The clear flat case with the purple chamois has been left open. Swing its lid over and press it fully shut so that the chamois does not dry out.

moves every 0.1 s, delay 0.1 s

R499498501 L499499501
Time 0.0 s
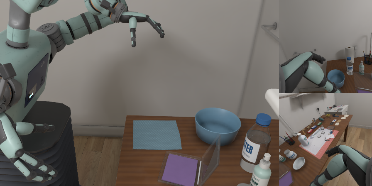C530 R459589351567561542520539410081t513490603i518589604m503590605e366593330 L508569459539575447409523467080t513510603i518411604m503411605e477565545

Rt506503501i500503499m500501500
Rt531522501i501508497m500508499
Rt548548489i503520488m500521494
Rt542569472i504526481m500528489
Rt509574461i504523481m500525486
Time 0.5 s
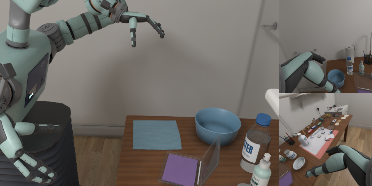C530 R459589351567561542520539410076t544510604i519597601m503599604e366593330 L508569459539575447409523467080t513510603i518411604m503411605e477565545

Rt486554469i502514487m500518487
Rt483526486i501504496m500508493
Rt490507497i499500500m500501499
Rt496494506i494480515m500478513
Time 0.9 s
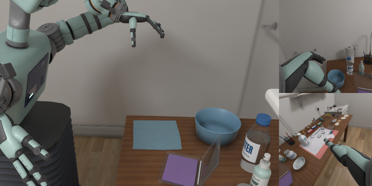C530 R459589351567561542520539410026t554583564i522617586m503627588e366593330 L508569459539576447409523467080t513510603i518411604m503411605e477565545

Rt493482510i492452522m500435512
Rt484471509i494435515m501420485
Rt474464499i498448505m502439463
Rt476470493i500473498
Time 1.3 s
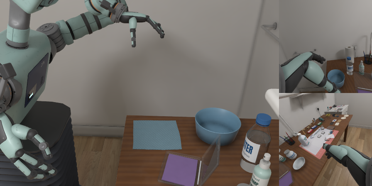C530 R459589351567561542520539410000t542568575i514572608m504563600e366593330 L508569459539576447409523467080t513510603i518411604m503411605e477565545

Rt486482494i500490498
Rt494492498i500497499m500498494
Rt496496499i500496499m500499495
Rt497497499i501496499m500500496
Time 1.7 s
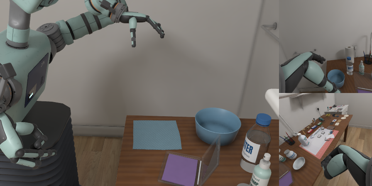C530 R459589351567561542520539410000t521540569i514545606m505537567e366593330 L508569459539576447409523467080t513510603i518411604m503411605e477565545

R502499501500499499500
R506501500500497498500
R511503499500495498500e510510496
R516504498499494497500e515515494 L499498501
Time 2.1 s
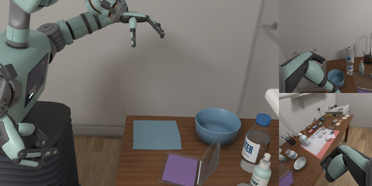C530 R460590351567560543523539411000t518537568i515541605m505537563e366594330 L508569459539575447409523467080t513510603i518411604m503411605e477565545

R521505499499492495500e518517494 L499498501
R525507500498490494500e520518495 Le500501500
R530509502497489494500e526518495
R536511505496487493500e530520495
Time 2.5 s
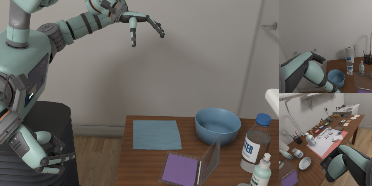C530 R470593350565557551536535414000t517537568i515541605m505537563e374601328 L508569459539575447409523467080t513510603i518411604m503411605e477565545

R540512509494486493500e535520496
R544513513492485492500e538519497
R547513519490483491500e542516499
R548514525488482491500e544514500
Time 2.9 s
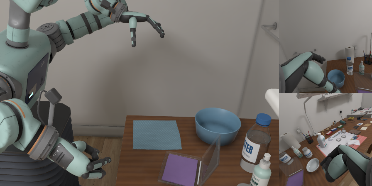C530 R487599354558555559557524421000t517537568i515541605m505537563e388609326 L508569459539575447409523467080t513510603i518411604m503411605e477565545

R549513530486482491500e546509502
R548512534484482490500e547506504
R546511537481482489500e546501505
R543511539479482489500
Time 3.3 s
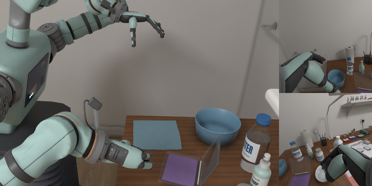C530 R509606366549561562579500438000t517537568i515541605m505537563e408613327 L508569459539576447409523467080t513510603i518411604m503411605e477565545

R539509540478482488500
R535508539477483488500e540491509
R530507536477484488500e536485509
R526505532477484489500e532484509
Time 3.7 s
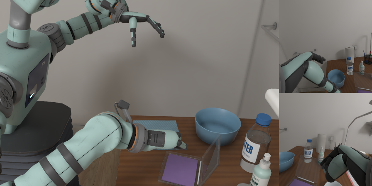C530 R527611383544573552589470466000t517537568i515541605m505537563e427610330 L508569459539576447409523467080t513510603i518411604m503411605e477565544

R522505528477486489500e529484510
R519504523478487489500e525484509
R516503518480489490500e521485508
R513502514483491492500e517486507
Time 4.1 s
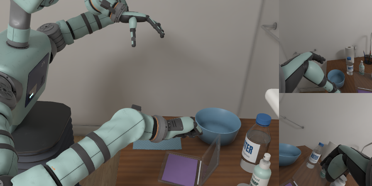C530 R537614393547580537587451496000t517537568i515541605m505537563e439602334 L508569459539576447409523467080t513510603i518411604m503411605e477565544

R509501510485492493500e514487507
R506500507488493494500e510490505
R504499505492495496500e507493504
R503499503495498498500e506496504
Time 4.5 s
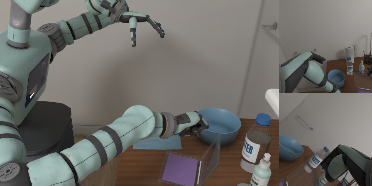C530 R543616399553582522579443523000t517537568i515541605m505537563e445597336 L508569459539575447409523467080t513510603i518411604m503411605e477565544

R501498502497499499500
hold
hold
hold
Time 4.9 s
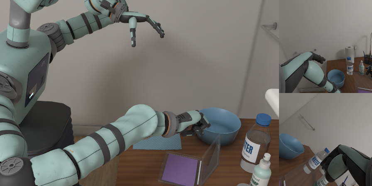C530 R545616399554582519577443528000t517537568i515541605m505537563e446595337 L508569459539575447409523467080t513510603i518411604m503411605e477565545

hold
R498498501
R497497501
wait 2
R499498501
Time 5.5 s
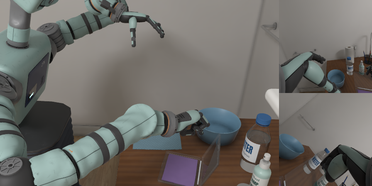C530 R544616399554582519577443528000t517537568i515541605m505537563e445595336 L508569459539575447409523467080t513510603i518411604m503411605e477565545

hold
R500498501
R508500499500500502500
R519502496499500504500
R526505494498500505500
R527507493498500505500
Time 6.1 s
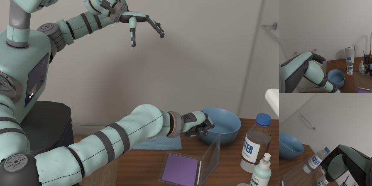C530 R548617398551584519579445528000t517537568i515541605m505537563e448594338 L508569459539575447409523467080t513510603i518411604m503411605e477565545

R524509493498500504500
R519511495
R511512497499501501500
R503513499
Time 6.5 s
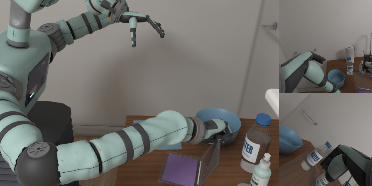C530 R559622395546587517582451530000t517537568i515541605m505537563e456592344 L508569459539576447409523467080t513510603i518411604m503411605e477565544

R496512501
R490508503
R485502505
R480496506i500499500
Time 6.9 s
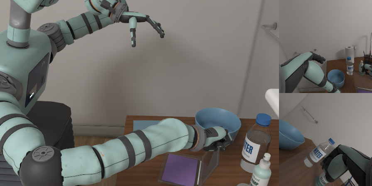C530 R560627395546588516582452530000t517537568i515541605m505537563e456596344 L508569459539575447409523467080t513510603i518411604m503411605e477565545

R476494507
R474494508500499500500
R472497509500498500500
R470501509501497499500
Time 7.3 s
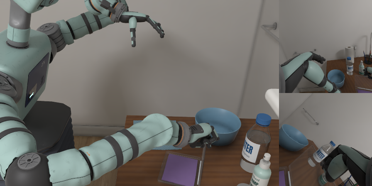C530 R549626398546587516582451530000t517537568i515540604m505537563e450596340 L508569459539575447409523467080t513510603i518411604m503411605e477565545

R470505509501495499500
R470510509501494499500
R472513509501493498500
R474516508501493498500
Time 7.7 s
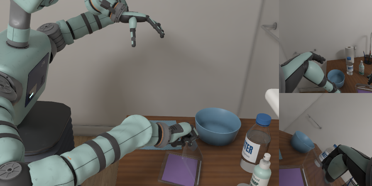C530 R537629402546586520579449534000t517537568i515539604m505537563e443597335 L508569459539575447409523467080t513510603i518411604m503411605e477565545

R478520507501493499500
R481521506501494499500e489522498
R484521505501495499500e489527499
R486520504500496499500e490525501
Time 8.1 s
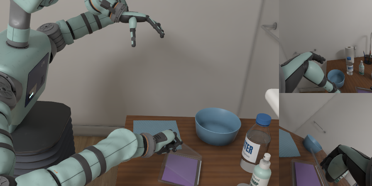C530 R527637404546585526574447541000t517537568i515539604m505537563e436604333 L508569459539575447409523467080t513510603i518411604m503411605e477565545

R490518503500497499500e492522503
R494515502e494520504
R496513501
R498510501
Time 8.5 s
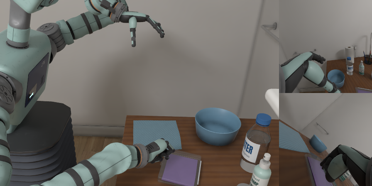C530 R523646406546584528572446544000t517537568i515539604m505537563e432614333 L508569459539575447409523467080t513510603i518411604m503411605e477565545

R499508501
R500507501
R500508501
R500509500500500500500i499501500
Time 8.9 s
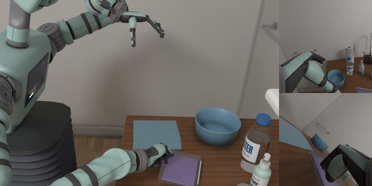C530 R522650406546584529571445544000t517537568i515540604m505537563e431617334 L508569459539575447409523467080t513510603i518411604m503411605e477565544

R500507500
Ri500501500
hold
hold
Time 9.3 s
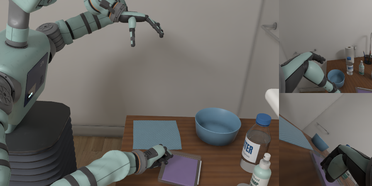C530 R522651406547583529571445544000t517537568i514541605m505537563e431618334 L508569459539575447409523467080t513510603i518411604m503411605e477565545

R501496501
R501486501
R499474501i499501500
R495466501i500501500
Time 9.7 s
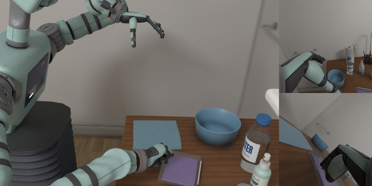C530 R523649406546584529571446544000t517537568i515539604m505537563e432616334 L509569459538576447409523467080t513510603i518411604m503411605e478566544

R491462503i500501500
R488459504i500501500
R486459504501500499500i500501500
R485461505501500498500i500501500
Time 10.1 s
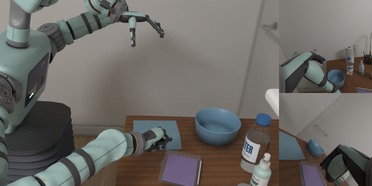C530 R520633406547584529571445544000t517537568i515538604m505537563e431605331 L508569459539575447409523467080t513510603i518411604m503411605e477565544

R487468505501499498500i499500500
R490477504501499498500i499500500
R494488502i500501501
Ri500502501
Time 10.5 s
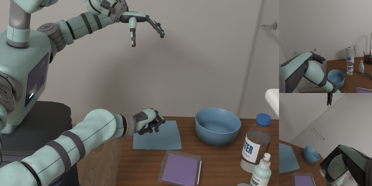C530 R515620408548582530570443543000t517537568i515537604m505537563e429597329 L508569459539575447409523467080t513510603i518411604m503411605e477565544

Ri500503501
R499499501
hold
Rt500501506i499508502m500500503
Rt499494523i499523504m499504518
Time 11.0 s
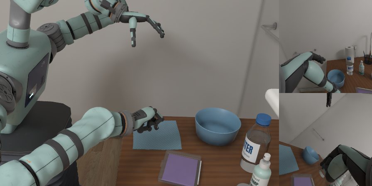C530 R514619408549582530569443543000t517537568i515539604m505537563e428597328 L508569459539575447409523467080t513510603i518411604m503411605e477565544

Rt497474535i500539502m499523536
Rt496455528i503541499m499544537
Rt497459513m501543523
Rt498476501i502517496m499530507
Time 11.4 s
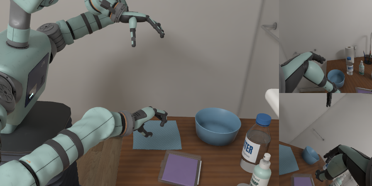C530 R514619408549582530569443543054t514505605i516578607m504567604e428597328 L508569459539575447409523467080t513510603i518411604m503411605e477565544

Rt499491498i501508498m499516500
hold
hold
hold
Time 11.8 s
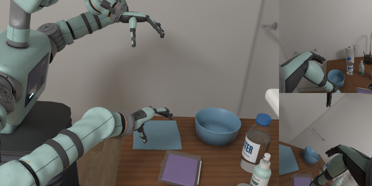C530 R514619408549582530569443543081t513490603i517589604m503589606e428597328 L508569459539575447409523467080t513510603i518411604m503411605e477565544

hold
hold
hold
hold
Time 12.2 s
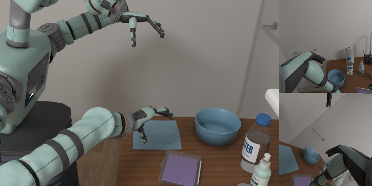C530 R514619408549582530569443543081t513490603i517589604m503590606e429597328 L508569459539575447409523467080t513510603i518411604m503411605e477565544

hold
hold
hold
hold
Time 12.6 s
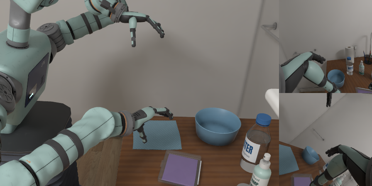C530 R514619408549582530569443543081t513490603i517589604m503590606e429597328 L508569459539575447409523467080t513510603i518411604m503411605e477565544

done
